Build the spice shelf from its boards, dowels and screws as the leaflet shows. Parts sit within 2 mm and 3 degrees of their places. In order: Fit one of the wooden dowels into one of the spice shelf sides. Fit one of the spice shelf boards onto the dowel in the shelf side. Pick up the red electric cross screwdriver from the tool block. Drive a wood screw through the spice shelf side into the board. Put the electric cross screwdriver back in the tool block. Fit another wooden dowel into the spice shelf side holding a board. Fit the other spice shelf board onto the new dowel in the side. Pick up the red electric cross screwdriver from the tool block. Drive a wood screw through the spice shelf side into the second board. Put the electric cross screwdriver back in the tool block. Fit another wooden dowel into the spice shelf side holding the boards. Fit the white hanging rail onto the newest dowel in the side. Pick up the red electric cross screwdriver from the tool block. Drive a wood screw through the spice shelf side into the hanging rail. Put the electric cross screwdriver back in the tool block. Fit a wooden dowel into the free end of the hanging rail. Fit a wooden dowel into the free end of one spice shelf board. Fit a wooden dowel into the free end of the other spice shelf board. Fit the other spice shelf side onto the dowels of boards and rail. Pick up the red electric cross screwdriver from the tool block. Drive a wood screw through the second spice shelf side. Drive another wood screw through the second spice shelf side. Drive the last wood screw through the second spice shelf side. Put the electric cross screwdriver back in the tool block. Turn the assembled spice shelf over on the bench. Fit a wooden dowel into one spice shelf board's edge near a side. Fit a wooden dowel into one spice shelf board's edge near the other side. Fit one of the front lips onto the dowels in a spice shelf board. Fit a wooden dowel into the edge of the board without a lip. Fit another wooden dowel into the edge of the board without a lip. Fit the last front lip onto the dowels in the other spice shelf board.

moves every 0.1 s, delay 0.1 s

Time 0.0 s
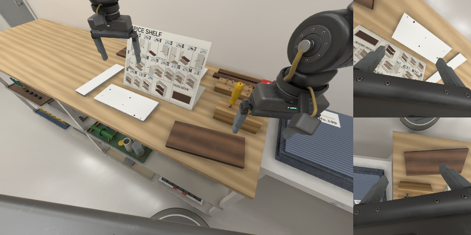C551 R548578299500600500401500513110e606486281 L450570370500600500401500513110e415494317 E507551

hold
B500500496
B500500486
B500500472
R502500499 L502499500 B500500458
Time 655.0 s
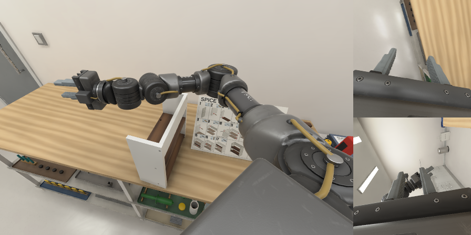C542 R407561350401502515502600500032e531563367 L340585324468591528567500574066e375514239 E462542

B508499415
B508499417
B508499417
R500500500 B508499418
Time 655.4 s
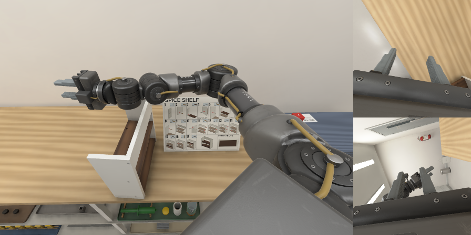C542 R407561350401502515502600500032e531563367 L340584324468591528567500574066e375514239 E462542

B508499421
B508499424
B507499427
B506499429
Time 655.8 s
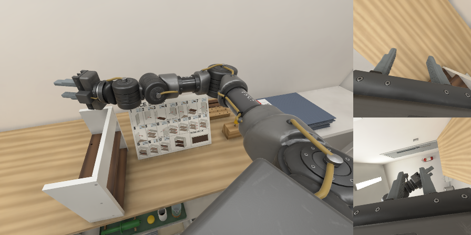C542 R407561350401502515502600500032e531563367 L340584324468591528567500574066e375514239 E462542

L500499498 B506499435
R500499498 B506499438
B506499443
B505499448
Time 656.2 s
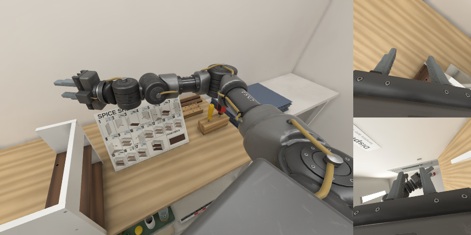C542 R407561350401502515502600500032e535563367 L340584323468590528567500574066e375514244 E462542

B504499453
B503499460
R500499498 L500499498 B503499465
B503499472
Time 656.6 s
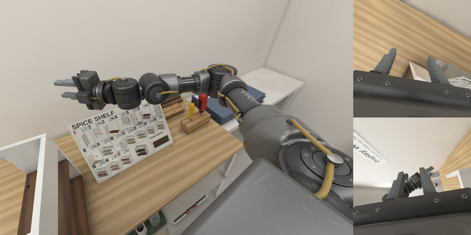C542 R407561350401502515502600500032e533563367 L340584323468590528567500574066e375514242 E462542

L499500498500499500500 B502499479
R498500499 B501499485
R498500498 L498500498 B501499491
hold
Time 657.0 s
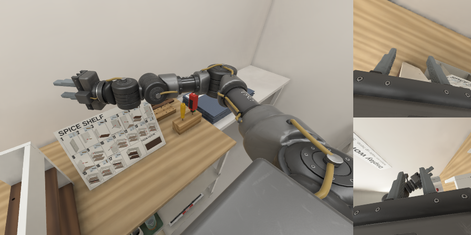C542 R407561349401502515502600500032e535563367 L340584323468591528567501575066e375514243 E462542

hold
hold
hold
L501500500
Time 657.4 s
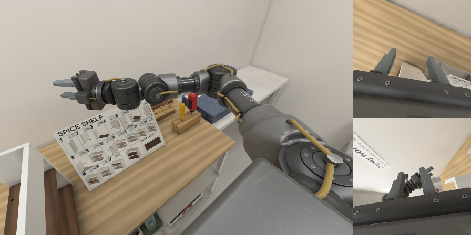C542 R407561349401502515502600500032e535563367 L340584323468590528567500575066e375514244 E462542

hold
hold
hold
L498498492504501499479 B500500500
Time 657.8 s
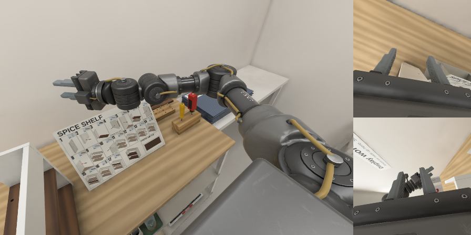C542 R407561349401502515502600500032e534563367 L340584323468590528567500575066e375514243 E462542

L497497484509503497500
L496498471516506495500
L496501461521508493500
L499508455523510491500
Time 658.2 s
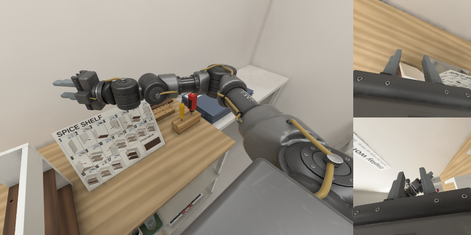C542 R407561349401502515502600499032e534563366 L339584315474586543570487570045e365514228 E462542

L504515455522512490500
L510524456521515488500
L514529457520516485500
L518534458517517482500e497548433
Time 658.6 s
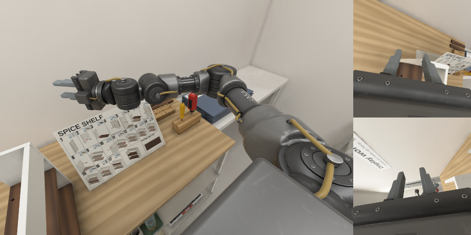C542 R407561349401502515502600500032e535563367 L341591297496571570576457548045e352530192 E462542

L520537459514518481500
L522539462512518479500
L523539466509518476500
L524539471506517474500
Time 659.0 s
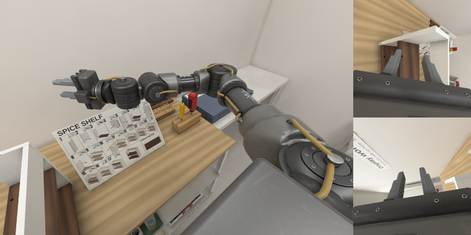C542 R407560349401502515502600500032e535563367 L350607280535551578566427518045e352550169 E462542

L526541476504517473500
L529540481503516471500
L531539486502515469500
L531537493501514468500
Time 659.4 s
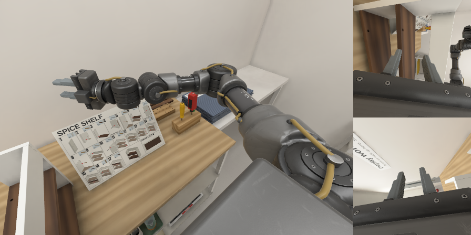C542 R407560349401502515502600500032e535563367 L362623272568526568534406502045e351565175 E462542

L529533499500512471500
L523525502500509478500
L515515503500505485500
L508506502500502492500
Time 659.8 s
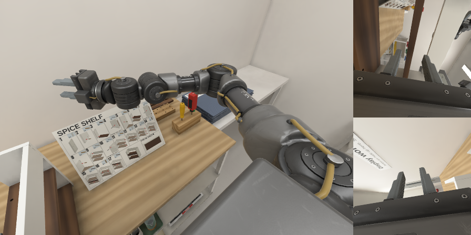C542 R407560349401502515502600500032e535563367 L370633272581503559504400500045e353582183 E462542

L504501500500501497500
hold
hold
hold
hold
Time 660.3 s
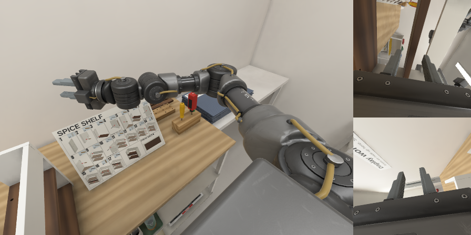C542 R407560349401502515502600500032e535563367 L372633272582500558500400500045e355587185 E462542

L500500500
L500500501
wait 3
L501499500 E508500
E532500
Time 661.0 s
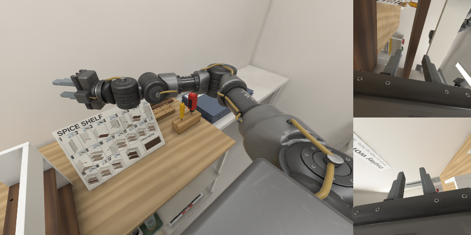C542 R407560349401502515502600500032e535563367 L372634272582500558500400500045e355587185 E462542

E565500
E597500
E617500
E620500
